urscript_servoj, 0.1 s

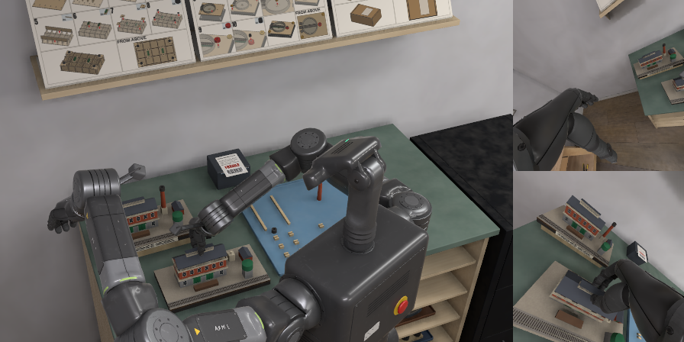R joints 92 9 -109 90 56 -82 114, 505 3 125, 0 2 -100, 92 -40 0, 7, tips 15 36 125, 24 57 126, 6 58 125, -10 42 56, -21 39 54. L joints 5 119 25 101 113 -76 23, 382 396 500, 0 0 -100, -100 0 0, 96, tips 15 12 123, 21 -106 124, 4 -106 125, -13 -107 122, -28 -104 102. Torso joints 391. Base. Camera -587 888 1454, 56 -57 -60, -71 -71 1
servoj([1.6099, 0.1512, -1.9094, 1.5775, 0.9796, -1.4387, 1.9835]) # right
rq_move(238) # right
set_thumb([0.015, 0.036, 0.125]) # right
set_index([0.024, 0.057, 0.126]) # right
set_middle([0.006, 0.058, 0.125]) # right
set_ring([-0.010, 0.042, 0.056]) # right
set_little([-0.021, 0.039, 0.054]) # right
servoj([0.0844, 2.0839, 0.4397, 1.7615, 1.9705, -1.3272, 0.3927]) # left
rq_move(0) # left
set_thumb([0.015, 0.012, 0.123]) # left
set_index([0.021, -0.106, 0.124]) # left
set_middle([0.004, -0.106, 0.125]) # left
set_ring([-0.013, -0.107, 0.122]) # left
set_little([-0.028, -0.104, 0.102]) # left
set_torso([0.391])
set_base([0.000, 0.000, 0.0000])

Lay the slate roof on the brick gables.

servoj([1.6056, 0.1492, -1.9110, 1.5721, 0.9769, -1.4362, 1.9830]) # right
rq_move(255) # right
set_thumb([0.018, 0.059, 0.116]) # right
set_index([0.022, 0.046, 0.122]) # right
set_middle([0.005, 0.049, 0.121]) # right
set_ring([-0.010, 0.043, 0.056]) # right
set_little([-0.020, 0.038, 0.054]) # right
set_base([0.000, 0.000, -0.0001])
